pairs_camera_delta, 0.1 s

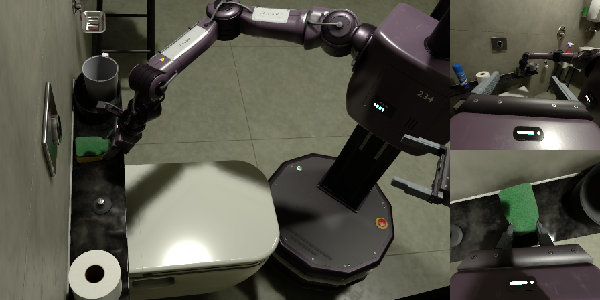R -324 -7 1338, -59 46 66, -2 -83 56, 46. L 364 22 981, -92 -36 17, 39 -71 59, 110. Camera 1150, 14 -56 -81

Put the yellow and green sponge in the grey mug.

R: position x=+1 y=-20 z=+16 rotation rx=-0.3 ry=+1.5 rz=+2.0 grip=-2 | L: position x=+0 y=+0 z=+0 rotation rx=+0.0 ry=-0.1 rz=+0.0
